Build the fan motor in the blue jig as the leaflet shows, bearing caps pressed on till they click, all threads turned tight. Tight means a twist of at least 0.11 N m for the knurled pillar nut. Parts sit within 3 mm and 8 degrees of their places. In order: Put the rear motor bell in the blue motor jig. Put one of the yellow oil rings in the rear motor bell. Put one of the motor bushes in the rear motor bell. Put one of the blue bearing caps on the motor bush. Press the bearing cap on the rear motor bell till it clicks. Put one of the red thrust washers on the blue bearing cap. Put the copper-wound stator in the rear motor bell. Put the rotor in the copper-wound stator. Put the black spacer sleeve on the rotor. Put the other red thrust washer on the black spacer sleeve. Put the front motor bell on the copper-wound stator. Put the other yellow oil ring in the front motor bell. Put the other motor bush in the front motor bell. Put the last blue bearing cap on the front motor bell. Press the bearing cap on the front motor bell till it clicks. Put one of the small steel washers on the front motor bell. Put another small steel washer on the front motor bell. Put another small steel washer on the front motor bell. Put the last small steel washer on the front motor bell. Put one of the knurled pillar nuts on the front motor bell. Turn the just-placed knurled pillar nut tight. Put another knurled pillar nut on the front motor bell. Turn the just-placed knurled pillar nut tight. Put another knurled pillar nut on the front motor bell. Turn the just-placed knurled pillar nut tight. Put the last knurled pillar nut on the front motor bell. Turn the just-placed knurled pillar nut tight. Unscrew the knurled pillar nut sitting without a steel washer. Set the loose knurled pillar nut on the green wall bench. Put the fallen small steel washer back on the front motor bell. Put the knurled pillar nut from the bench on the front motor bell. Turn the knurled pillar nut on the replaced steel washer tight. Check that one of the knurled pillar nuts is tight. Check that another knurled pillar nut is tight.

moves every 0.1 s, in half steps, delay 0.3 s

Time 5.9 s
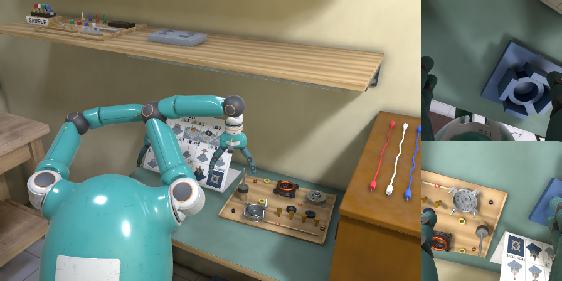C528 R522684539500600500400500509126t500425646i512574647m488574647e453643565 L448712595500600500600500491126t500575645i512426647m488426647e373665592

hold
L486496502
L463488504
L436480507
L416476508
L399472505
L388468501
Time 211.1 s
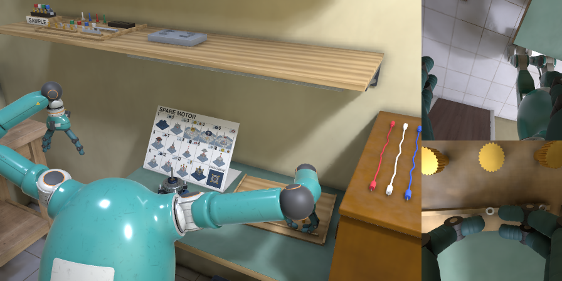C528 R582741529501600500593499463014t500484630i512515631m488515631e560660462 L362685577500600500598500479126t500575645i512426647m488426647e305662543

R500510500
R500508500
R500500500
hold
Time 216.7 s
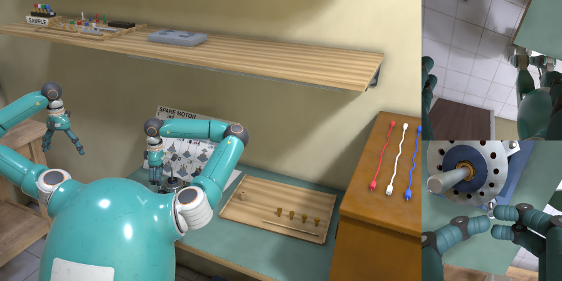C528 R451716567500600499490499400002t500490630i512510632m488506630e525662559 L362685577500600500598500479126t500575645i512426647m488426647e305661543

R499508501
R500510503
R500510500
R500510500
R500510500
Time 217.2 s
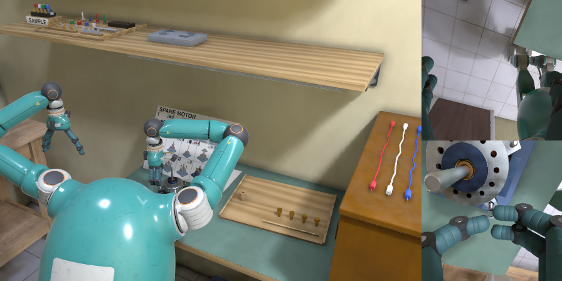C528 R451717567500600499490499400002t500489630i512509631m488506630e525662559 L362685577500600500598500479126t500575645i512426647m488426647e305661543

hold
hold
hold
hold
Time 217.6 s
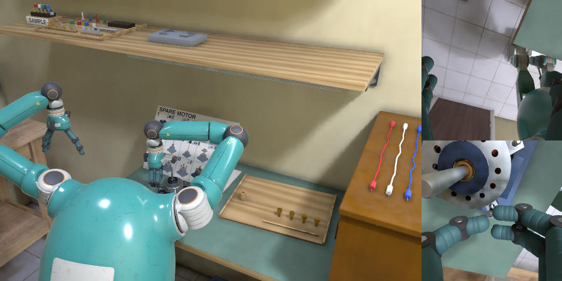C528 R451719567500600499490499400002t500489630i512509631m488506630e525663559 L362685577500600500598500479126t500575645i512426647m488426647e305661543

hold
R500502500
hold
hold
hold
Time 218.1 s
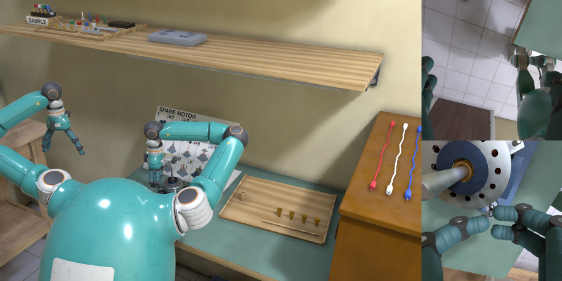C528 R451719567500600499490499400002t500489630i512509631m488506630e525663559 L362685577500600500598500479126t500575645i512426647m488426647e305661543

Rt500501499i500498499
Rt500499500i500499500
Rt500498500i500502500m500502500
R501500501t500497500i500503500m500503500
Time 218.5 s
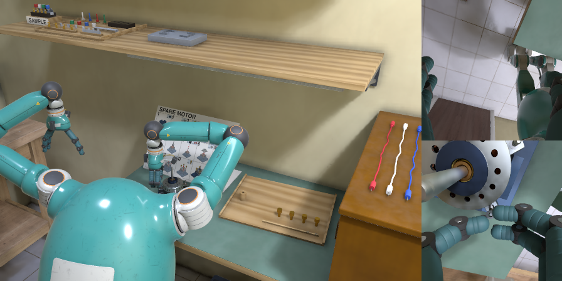C528 R451719567500600499490499400002t500489630i512509631m488506630e525663559 L362685577500600500598500479126t500575645i512426647m488426647e305661543

Rt500496500i500505500m500505500
Rm500506500
Rt500499500
hold
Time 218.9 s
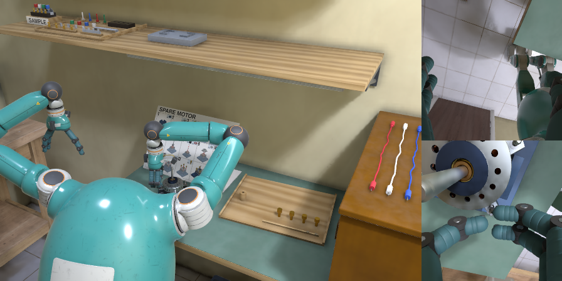C528 R451719567500600499490499400008t500486630i512512631m488509630e525664559 L362685577500600500598500479126t500575645i512426647m488426647e305661543

hold
Rt500500499
hold
hold
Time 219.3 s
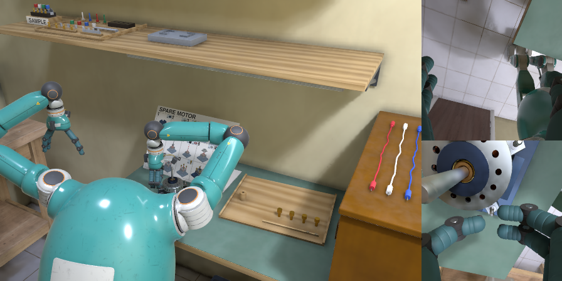C528 R451719567500600499490499400012t500485629i512514631m488513630e525664559 L362685577500600500598500479126t500575645i512426647m488426647e305661543

hold
R499474499
R501444499t500499500i500501499m500502500
R510418499500498500500
R525410502500494500500
R562424507500484500500
R597452510499476499500
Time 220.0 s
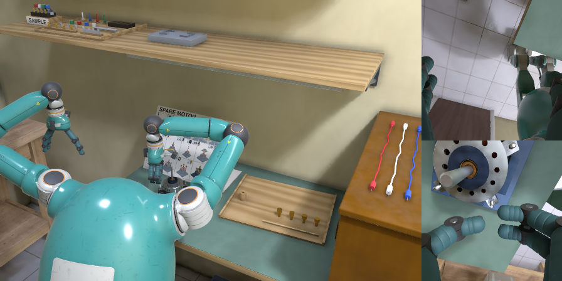C528 R452709567500600499491499400014t500484629i512514630m488515630e525659557 L362685577500600500598500479126t500575645i512426647m488426647e305661543

R617478509497472500500
R622498505499470499500
R622510499500470500500e585524424
R621514495500470500500
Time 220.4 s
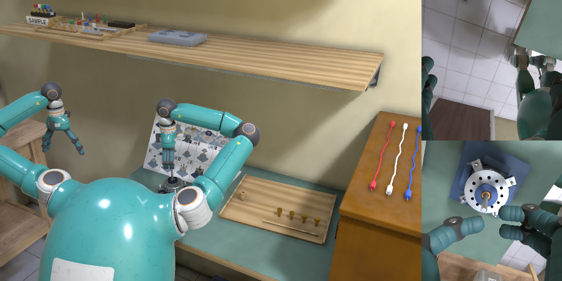C528 R474697569500600499509499400015t500484629i512515630m488515630e539658548 L362685577500600500598500479126t500575645i512426647m488426647e305661543

R621518489499468499500
R618524486499468499500
R617528482500470500500
R615530476501470499500
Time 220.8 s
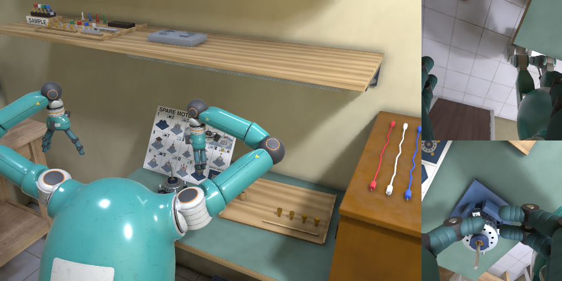C528 R500701568500600499532499405015t500484629i512515630m488515630e556664530 L362685577500600500598500479126t500575645i512426647m488426647e305661543

R614532471500470497500
R614532469499470499500
R613534464500470500500
R610536459500470500500
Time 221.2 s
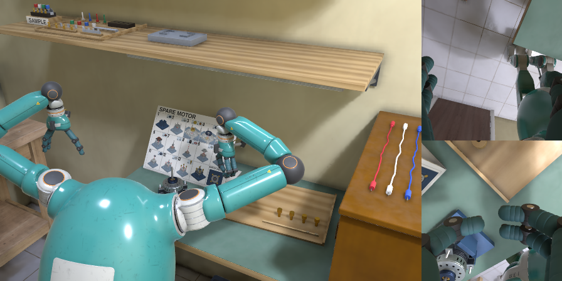C528 R522707563500600499549499413015t500484629i512515630m488515630e567667508 L362685577500600500598500479126t500575645i512426647m488426647e305661543

R608538456499470499500
R605540453499470499500e488484411
R602542450501470499500
R598544445501470499500
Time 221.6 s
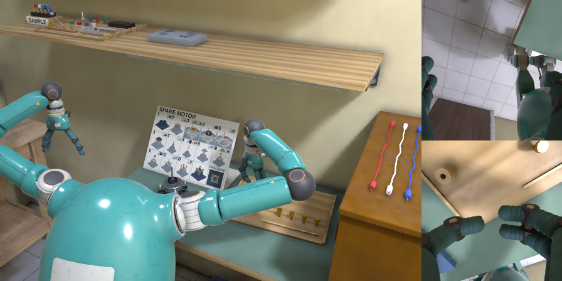C528 R549715554501600499569499428015t500484629i512515630m488515630e567664485 L362685577500600500598500479126t500575645i512426647m488426647e305661543

R597546441499472499500
R593546439500472500500
R584546441500474500500e485494459
R571544445499476499500e489500470
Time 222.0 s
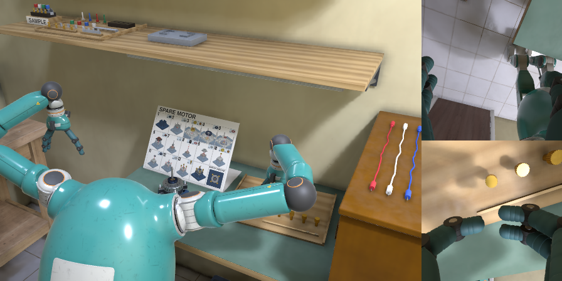C528 R570725542501600499583499444015t500484629i512515630m488515630e563661470 L362685577500600500598500479126t500575645i512426647m488426647e305662543

R560542453499480499500
R549538459499484499500
R534534470500488500500
R524532479500490500500
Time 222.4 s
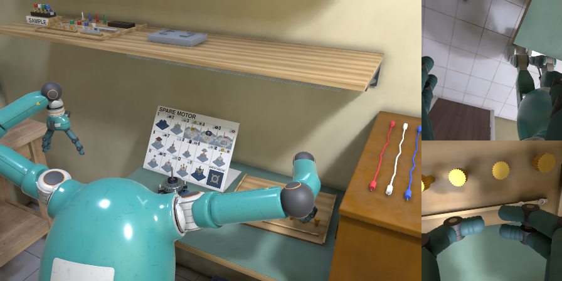C528 R584734531501600499590499457015t500484629i512515630m488515630e561660463 L362685577500600500598500479126t500575645i512426647m488426647e305662543

R512520489
hold
hold
hold
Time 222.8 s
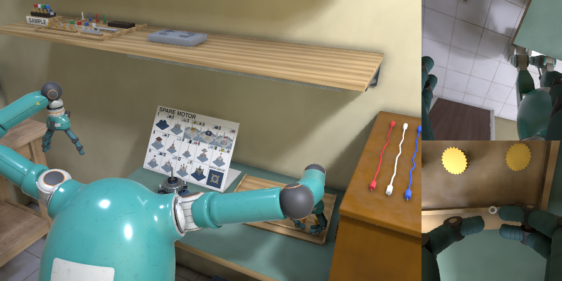C528 R589740526500600499593499463015t500484629i512515630m488515630e560660462 L362685577500600500598500479126t500575645i512426647m488426647e305662543

R500502500
R500508500
R500512500
R500512500
R500510500
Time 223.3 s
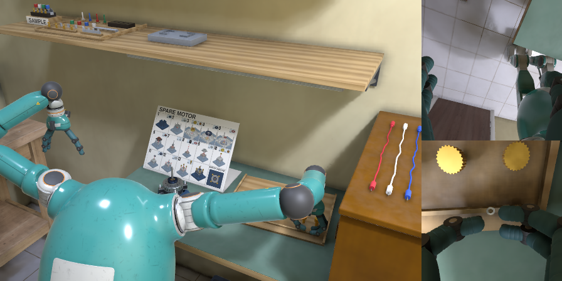C528 R589741526501600499593499463015t500484629i512515630m488515630e560660462 L362685577500600500598500479126t500575645i512426647m488426647e305662543

R500510500
R500510500
R500498500t500500501i500500501
Rt500500502
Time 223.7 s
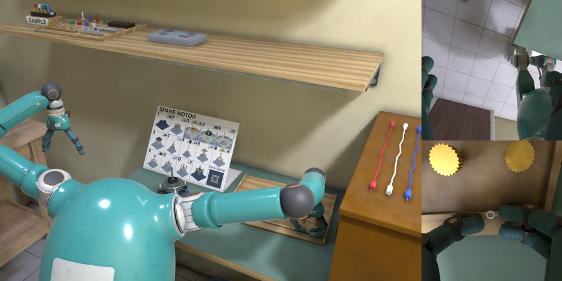C528 R589743526501600499593499463014t500484629i512515630m488515630e561660463 L362685577500600500598500479126t500575645i512426647m488426647e305662543

hold
hold
hold
hold
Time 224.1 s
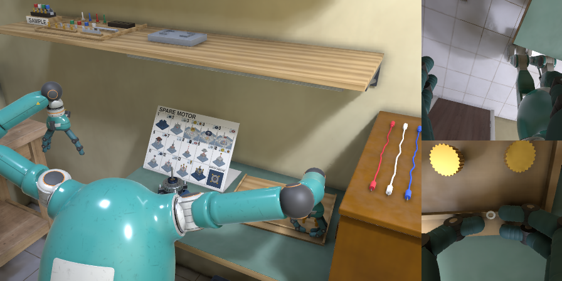C528 R589742526501600499593499463014t500484630i512515631m488515630e560660463 L362685577500600500598500479126t500575645i512426647m488426647e305662543

Rt500499500
R501498501
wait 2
R500504500
R500506500
R500508500
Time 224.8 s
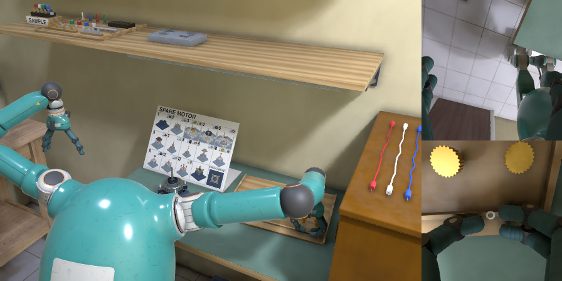C528 R589742527501600499593499463015t500483630i512515631m488515630e561660463 L362685577500600500598500479126t500575645i512426647m488426647e305662543

R500500500
hold
hold
hold
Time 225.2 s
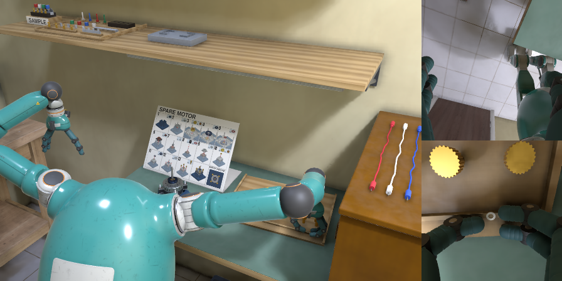C528 R589742527501600499593499463015t500483629i512515631m488515630e561660463 L362685577500600500598500479126t500575645i512426647m488426647e305662543

Rt500501500
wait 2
R501498499
R500496497
R500498500
R500502500
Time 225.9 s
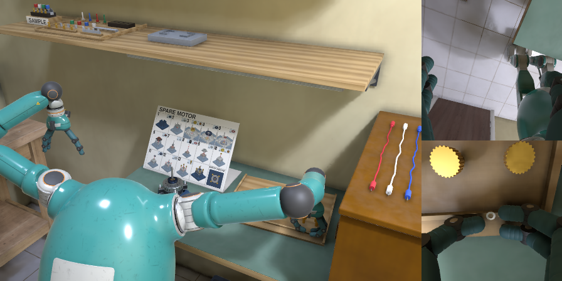C528 R589742527501600499593499463014t500484629i512515631m488515630e561660463 L362685577500600500598500479126t500575645i512426647m488426647e305662543

R500508500
R500508500
R500500500
Rt500499501
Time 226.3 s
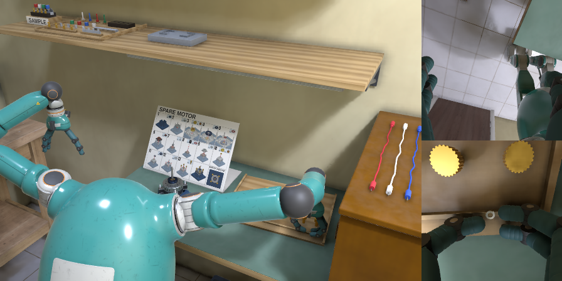C528 R589743526501600500593499463013t500485629i512515630m488515630e560659463 L362685577500600500598500479126t500575645i512426647m488426647e305662543

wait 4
Rt500502500i500498500m500498500
Rt500505500i500495500m500495500
hold
Rt500504500i500495500m500495500
R500502500t500503500i500495500m500495500
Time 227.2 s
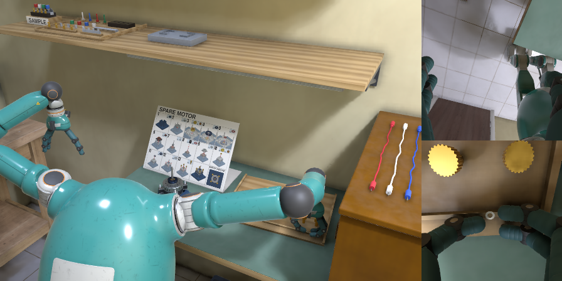C528 R589742526501600499593499463010t500486629i512513631m488514630e560659463 L362685577500600500598500479126t500575645i512426647m488426647e305662543

Rt500498500i500499500m500495500
Rm500495500
Rt500501499i500498499m500500499
Rt500502499i500498499m500501499
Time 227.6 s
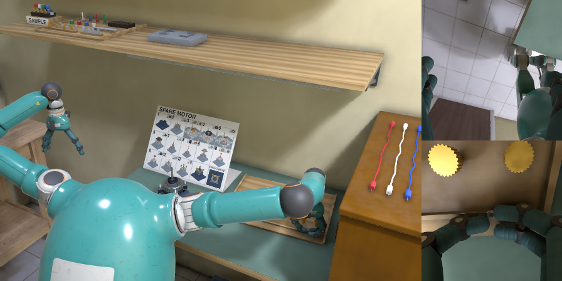C528 R589742526501600499593499463003t500489629i512509631m488507630e560659463 L362685577500600500598500479126t500575645i512426647m488426647e305662543

hold
R500500500
hold
hold
Rt500502499
hold
Ri500497499
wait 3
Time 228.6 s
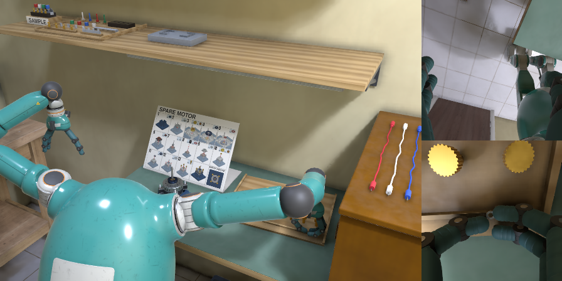C528 R589743526501600499593499463003t500489629i512509631m488507630e560659463 L362685577500600500598500479126t500575645i512426647m488426647e305662543

R490482506500496500500
R478464514500488500500
R460458527500478500500
R441460539500470500500
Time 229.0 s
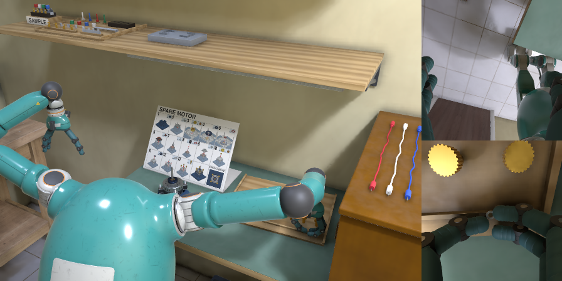C528 R588740527501600499594499465003t500489629i512509631m488507630e560659462 L362685577500600500598500479126t500575645i512426647m488426647e305662543

R422462551500460500500
R409462557500454500500
R403464556500452500500
R402468555500450503500
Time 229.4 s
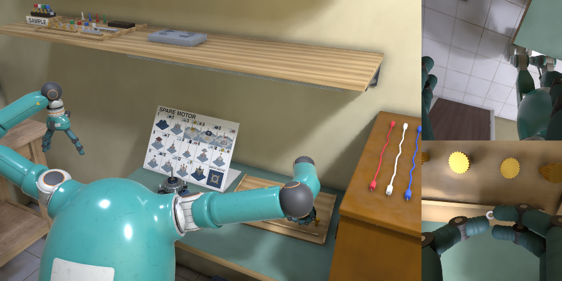C528 R576732535501600500599499486003t500489629i512509631m488507630e561659464 L362685577500600500598500479126t500575645i512426647m488426647e305662543

R399470555500450503500
R398472553500450500500
R398474550500450500500
R396474549500450503500
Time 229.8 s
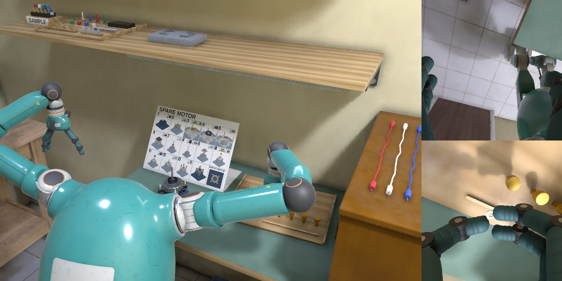C528 R555725547501600500597499523003t500489629i512509631m488507630e564661473 L362685577500600500598500479126t500575645i512426647m488426647e305662543

R392476547500450503500
R391478546500450500500e502518608
R391480543500450500500
R391480540500450500500
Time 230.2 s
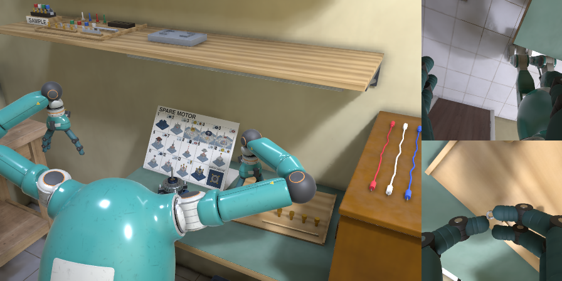C528 R529719558501600501579499561003t500489629i512509631m488507630e568667492 L362685577500600500598500479126t500575645i512426647m488426647e305662543

R390484539499450501500
R389484537499448501500
R393488533501452501500e450504606
R399492531501454501500e443496593
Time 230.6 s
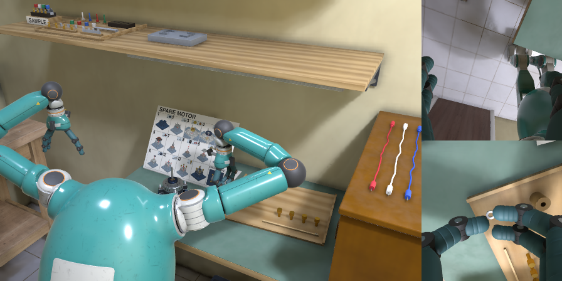C528 R509715566501600501554499584003t500489629i512509631m488507630e564669518 L362685577500600500598500479126t500575645i512426647m488426647e305662544

R412498524500460500500
R427506520500468500500
R447512515501476501500
R463518509500482503500
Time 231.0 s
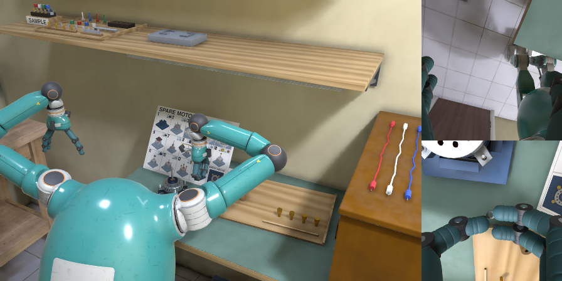C528 R487713572501600501522499597003t500489629i512509631m488507630e552670540 L362685577500600500598500479126t500575645i512426647m488426647e305662544

R480512504499490501500
hold
hold
hold
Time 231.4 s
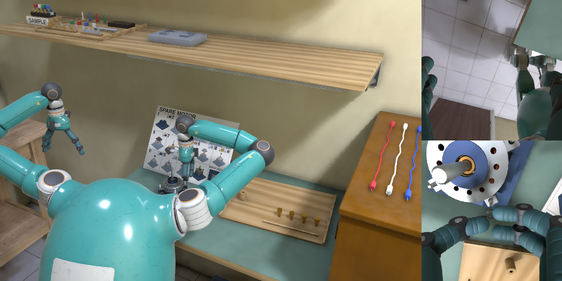C528 R478716575500600501508499600003t500489629i512509631m488507630e546672547 L362685577500600500598500479126t500575645i512426647m488426647e305662544

R500502500
R500506503
R500510503
R499512501
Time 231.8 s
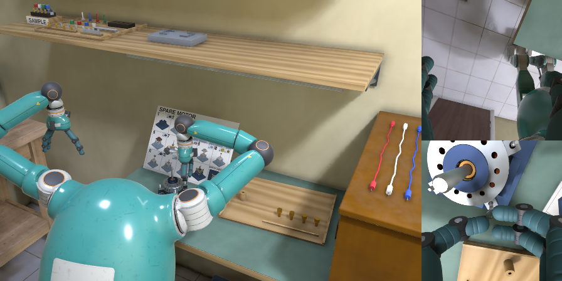C528 R478716575500600501509499600003t500489629i512509631m488507630e546672547 L362685577500600500598500479126t500575645i512426647m488426647e305662544

R500512500
R500510500
R500508500
hold
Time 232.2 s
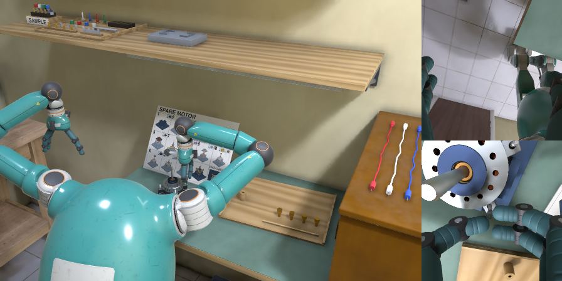C528 R478718575500600501509499600003t500489629i512509631m488507630e546673547 L362685577500600500598500479126t500575645i512426647m488426647e305662544

hold
hold
hold
hold
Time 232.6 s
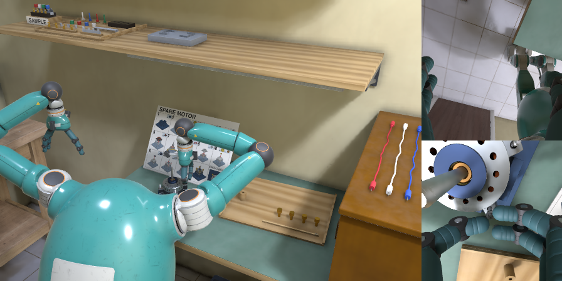C528 R478719575500600501509499600003t500489629i512509631m488507630e546673547 L362685577500600500598500479126t500575645i512426647m488426647e305662544

hold
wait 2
Rt500501500i500498499
Rt500501500i500499500
Rt500499500i500501500m500502500
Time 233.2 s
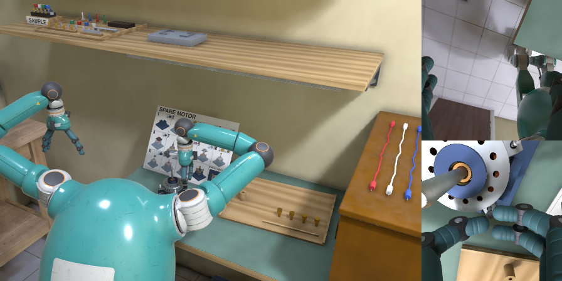C528 R478719575500600501509499600003t500489629i512509631m488507630e546673547 L362685577500600500598500479126t500575645i512426647m488426647e305662544

Rt500497500i500503500m500503500
Rt500496500i500505500m500504500
Rm500505501
hold
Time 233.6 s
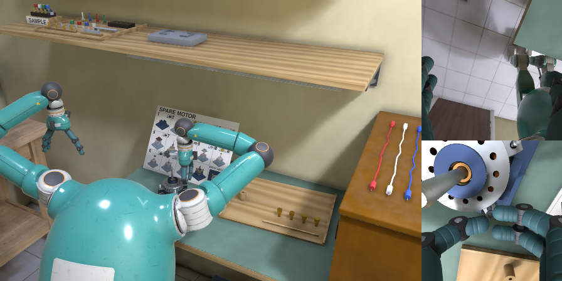C528 R478719575500600501509499600004t500488629i512509631m488508630e546673547 L362685577500600500598500479126t500575645i512426647m488426647e305662544

hold
hold
Rm500501500
hold
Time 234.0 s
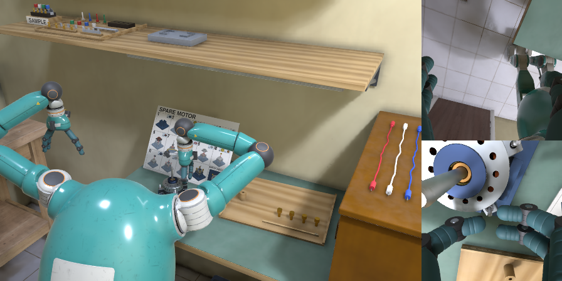C528 R478719575500600501509499600013t500484629i512514631m488514630e546674547 L362685577500600500598500479126t500575645i512426647m488426647e305662544

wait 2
R520488496500508500500t500501500i500499499m500499500
R545480490500518500500t500503499i500498499
R571482480500530500500t500501500
R589492474500538500500t500502499i500498499m500499499
R605500471500544500500
